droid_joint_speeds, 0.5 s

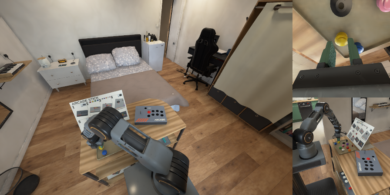R joints -42 55 89 0 36 64, 434 335 55, -1 -1 -100, -38 -92 1, 30. Torso joints 503. Base. Camera 16 133 817, 68 -30 -67, -40 -92 0

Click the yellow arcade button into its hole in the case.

[0.00, 0.09, -0.03, 0.00, -0.06, 0.00, 0.68, 0.000, 0.000, 0.000, 0.000]
